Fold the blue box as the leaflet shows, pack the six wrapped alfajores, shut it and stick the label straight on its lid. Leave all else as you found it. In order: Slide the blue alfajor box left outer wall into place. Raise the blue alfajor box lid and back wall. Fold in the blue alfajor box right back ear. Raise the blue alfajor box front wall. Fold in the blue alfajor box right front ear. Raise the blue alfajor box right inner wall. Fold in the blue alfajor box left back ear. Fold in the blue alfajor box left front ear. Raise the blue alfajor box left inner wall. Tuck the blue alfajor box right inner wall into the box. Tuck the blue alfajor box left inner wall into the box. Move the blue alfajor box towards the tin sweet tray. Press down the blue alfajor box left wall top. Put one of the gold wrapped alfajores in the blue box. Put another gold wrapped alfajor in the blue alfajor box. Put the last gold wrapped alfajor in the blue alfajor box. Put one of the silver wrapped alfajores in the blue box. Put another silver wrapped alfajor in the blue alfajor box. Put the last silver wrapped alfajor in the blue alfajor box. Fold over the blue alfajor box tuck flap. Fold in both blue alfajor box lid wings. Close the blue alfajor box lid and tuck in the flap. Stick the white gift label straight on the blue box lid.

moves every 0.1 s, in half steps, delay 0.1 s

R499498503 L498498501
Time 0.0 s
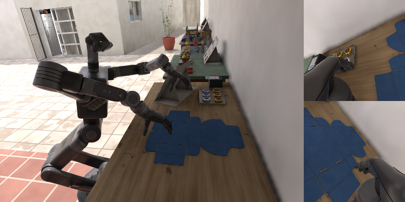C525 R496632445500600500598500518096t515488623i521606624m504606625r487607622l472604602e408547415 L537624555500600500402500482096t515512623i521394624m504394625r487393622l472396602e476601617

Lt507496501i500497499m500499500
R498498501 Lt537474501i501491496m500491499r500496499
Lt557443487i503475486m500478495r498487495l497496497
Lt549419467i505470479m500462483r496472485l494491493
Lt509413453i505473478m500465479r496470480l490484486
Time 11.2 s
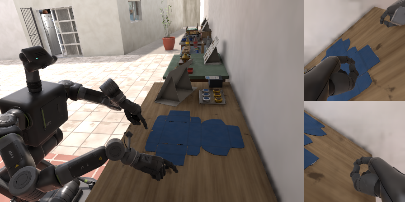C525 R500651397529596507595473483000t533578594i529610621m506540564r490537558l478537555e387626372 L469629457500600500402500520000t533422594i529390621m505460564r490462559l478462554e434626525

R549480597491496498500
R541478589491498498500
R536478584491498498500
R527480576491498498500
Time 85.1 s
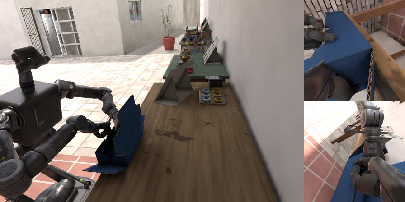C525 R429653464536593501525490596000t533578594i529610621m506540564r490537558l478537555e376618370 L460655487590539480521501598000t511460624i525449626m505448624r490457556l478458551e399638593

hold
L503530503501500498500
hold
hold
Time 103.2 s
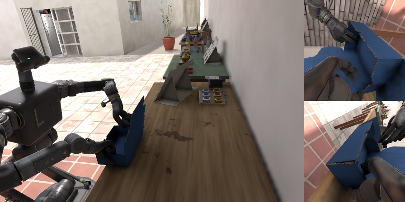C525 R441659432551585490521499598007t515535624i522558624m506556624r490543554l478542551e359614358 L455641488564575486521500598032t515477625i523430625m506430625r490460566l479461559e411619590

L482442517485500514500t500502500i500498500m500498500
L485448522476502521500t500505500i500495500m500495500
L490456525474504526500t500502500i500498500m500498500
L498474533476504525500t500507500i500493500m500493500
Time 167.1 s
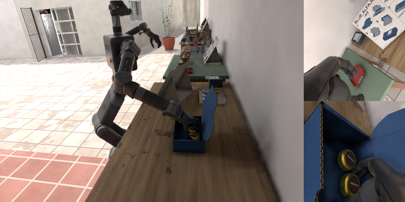C525 R547662472522594473577500563050t516514624i524580625m506578625r490543556l478542551e456585497 L505582737514596522415501553043t515483624i523424625m506424625r490460567l479461559e409564757

Rt500499500i500502500m500502500
Rt500498500i500502500m500502500
Ri500502500m500502500
Ri500502500
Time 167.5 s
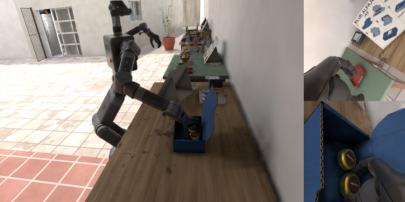C525 R547662472522594473577500563055t516511625i524582625m506581625r490543556l478542551e456585497 L505582737514596522415501553043t515483624i523424625m506424625r490460567l479461559e409564757

Ri500501500
Rt500497500i500503500m500504500r500499502l500499501
R500496503m500505500r500498506l501497503
R500480503m500505500r500499504l500499504
R501454502m500504500r500497504l500499503
R501428502i500499500r500499505l501499505
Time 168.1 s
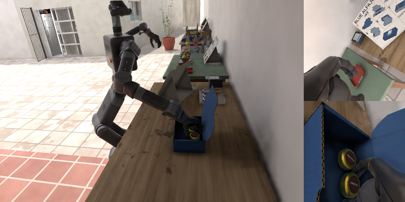C525 R546661472522594473577500563062t516508625i524586625m506585625r490541560l478540554e455584497 L505582737514596522415500553043t515483624i523424625m506424625r490460567l479461559e409564757

R501412502
R499414514t499498500i500502500m500504500r500501503l501500504
R499430534m500502500
R496448562t500496500i500504500m500502500r500500501
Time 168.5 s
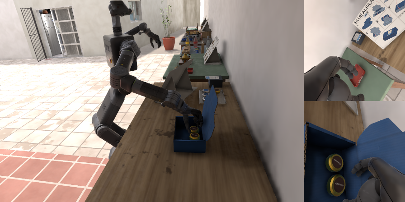C525 R546646473522594473577500563064t515508625i524586625m506588625r490540565l479539559e452576495 L505582737514596522415500553043t515483624i523424625m506424625r490460567l479461559e409564757

R496466588501500502500
R496480606505496506500t500496500i500503500m500502500
R497490613511492514500
R499492617516488520500t500498500i500502500m500502500
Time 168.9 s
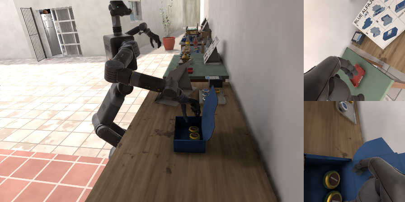C525 R545639488521594474577500564071t515504625i524590625m506590625r490540566l479539560e447567494 L505582737514596522415500553043t515483624i523424625m506424625r490460567l479461559e409564757

R500494618519484526500
R503494618521482529500t500499500i499502500
R506496619518484529500t500499500m500501500
R509496616516488523500i500501500
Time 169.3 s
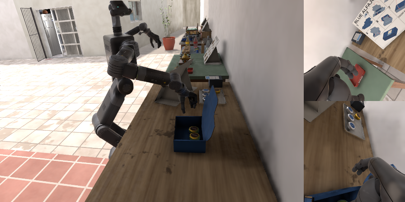C525 R545638511507599487570504571075t515502625i524592625m507592625r490540566l479539560e455561493 L505582737514596522415501553043t515483624i523424625m506424625r490460567l479461559e409564757

R513498611510492515500e560494498
R524498599
R540500594501498502500
R560500583499500498500
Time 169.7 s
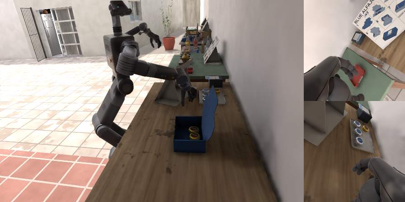C525 R547637532496600494565507576076t515501625i524593625m507593625r490540566l479539560e467559492 L505582737514596522415501553043t515483624i523424625m506424625r490460567l479461559e409563757

R580502577499500496500
R595502570498500494500
R603502563497500493500
R605502559495500491500
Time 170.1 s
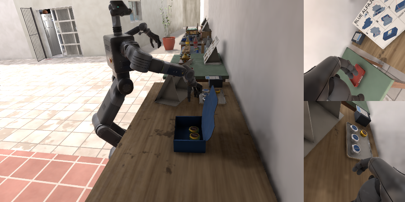C525 R561638547498600493565506576076t515501625i524593625m507593625r490540566l479539560e486558495 L505582738514596522415501553043t515483624i523424625m506424625r490460567l479461559e409563757

R606504558495500491500
R605504559495500491500e602496553
R603504561494500489500
R598502564493500488500
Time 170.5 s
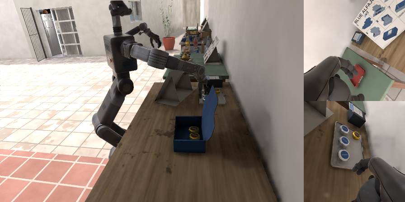C525 R581639559503600491565505576076t515501625i524593625m507593625r490540566l479539560e507559504 L505582738514596522415500553043t515483624i523424625m506424625r490460567l479461559e409563757

R591506571494500489500
R578504581494500489500
R566504591494500487500
R554506598494500487500
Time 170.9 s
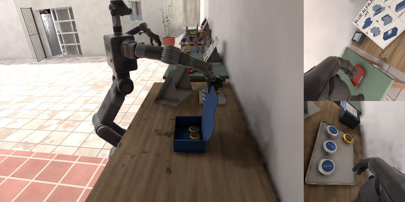C525 R600640572509599487566504575076t515501625i524593625m507593625r490540566l479539560e524559518 L505582738514597522415500553043t515483624i523424625m506424625r490460567l479461559e409563757

R547506606493500485500e558500584
R544506611491500486500 Le500502500
R541506614490500485500
R538510611491500486500
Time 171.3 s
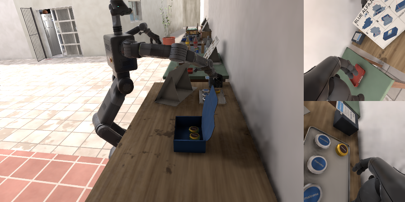C525 R610641593518597482566502575076t515501625i524593625m507593625r490540566l479539560e535559535 L505582738514596522415500553043t515483624i523424625m506424625r490460567l479461559e409563757

R536508605494500487500
R533512594497500490500e528518595
R527518578
R523522564
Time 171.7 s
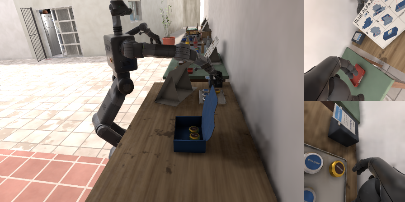C525 R618644613525594478566500575076t515501625i524593625m507593625r490540566l479539560e543564553 L505582738514597522415500553043t515483624i523424625m506424625r490460567l479461559e409564757

R520528550
R515528534
R507516515
hold
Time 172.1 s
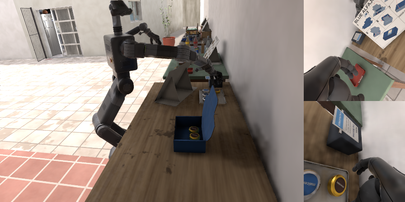C525 R622649624525594478566500575076t515501625i524593625m507593625r490540566l479539560e544569567 L505582738514597522415500553043t515483624i523424625m506424625r490460567l479461559e409563757

R499496498
hold
R499502498t500499500
R499524496t500504500i500498500m500498500l500500499
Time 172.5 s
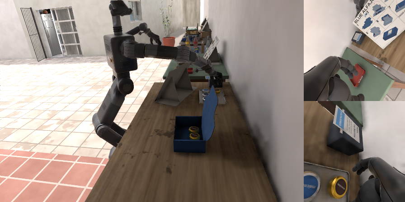C525 R622650625526594478566500575076t515501625i524593625m507593625r490540566l479539560e544569568 L505582738514597522415501553043t515483624i523424625m506424625r490460567l479461559e409563757

R499546493t500501500l500499500
R499552493t500502500l500499500
R499542496t500507500i500496500m500495500r500501498l500500498
R499528498t500500499i499500500m499500500r499500500l500501500
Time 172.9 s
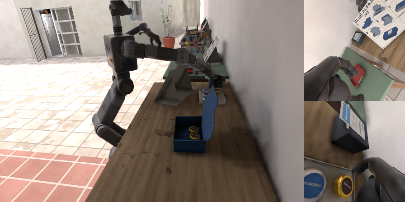C525 R622657624525594478566500575073t515503625i524591625m506591625r490540566l479539560e544574570 L505582738514597522415500553043t515483624i523424625m506424625r490460567l479461559e409563757

R499518498t500504500i500497500m500497500r499500500
R500506497t500499500i500499500m500499500r500500501l500500501
Rm500499500
hold
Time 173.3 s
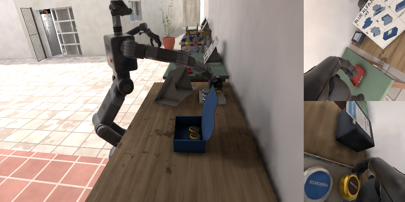C525 R622661624526594478566500575066t515506624i524588625m506588625r490540566l478539559e543577572 L505582738514597522415501553043t515483624i523424625m506424625r490460567l479461559e409563757

Rt500502500i500498500m500497500
Ri500499500m500499500
Rt500507500i500497500m500496500r500500499l501500499
Rt500501500i500498500m500498500r500500501l501500500
Rt500503500i500498500m500498500r500500501
Rt500499500l500500501
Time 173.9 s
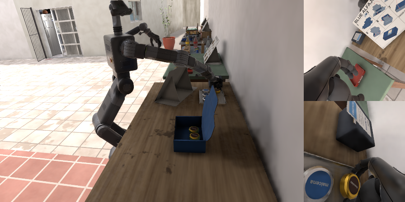C525 R622662624526594478566500575060t515510625i524585625m506584625r490540566l479539559e543577572 L505582738514597522415501553043t515483624i523424625m506424625r490460567l479461559e409563757

Rt500502500i500498500m500497500
Rt500504500i500495500m500495500
hold
Rt500502500i500499500m500499500r500500499
Rt500507499i500497500m500498499r500500498l500500498
Rt501513499i500495500m500495499r500500497
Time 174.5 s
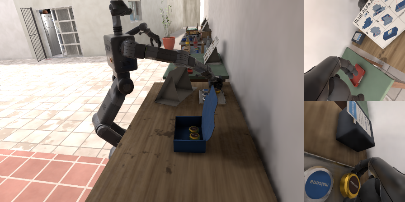C525 R622662624526594478566500575054t515512625i524582626m506580625r490540566l479539560e543577572 L505582738514597522415501553043t515483624i523424625m506424625r490460567l479461559e409563757

Rt501514498i499493499m500494498r500500497l501500497
Rt501514498i499491499m500492498r500500497
Ri499491499r500500497l501501497
R499494498t500514498r500500497
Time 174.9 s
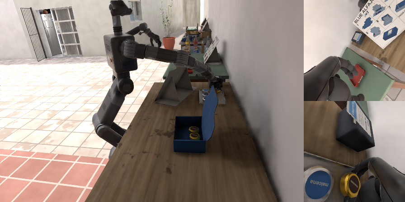C525 R622662624526594478566500575050t516515624i524581625m506579625r490540563l479539557e543577572 L505582738514597522415501553043t515483624i523424625m506424625r490460567l479461559e409563757

R499486498m500493499r500500497l500500498
R499466498r500500497l500500498
R496446495e508458478
R492430483r500501498l500501498
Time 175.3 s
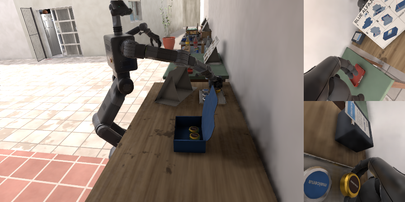C525 R622659624526594478566500575050t515515624i524581625m506578625r490540559l479540554e543576571 L505582738514597522415501553043t515483624i523424625m506424625r490460567l479461559e409563757

R484426464
R475438440
R470454424501500502500r499501499l500501499
R464472408502498506500
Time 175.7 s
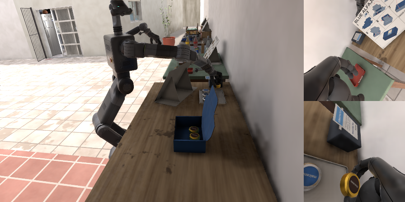C525 R620646618526594478566499575049t515515624i524581625m506578625r490541557l479541552e544566559 L505582738514597522415501553043t515483624i523424625m506424625r490460567l479461559e409563757

R461482398505498509500
R459486389506496511500r500501499e463478401
R456490389507496512500e459480407
R455490387509496514500e449482408
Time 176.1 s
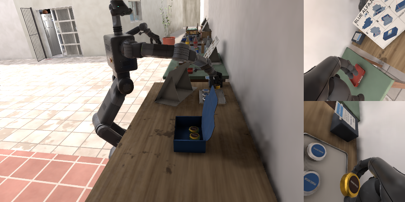C525 R613642599523595480565500576049t515515624i524581625m506578625r490542556l478542551e538561540 L505582738514597522415501553043t515483624i523424625m506424625r490460567l479461559e409563757

R452490390509496514500
R447494396507496512500
R440494404507496512500
R428492417506496511500
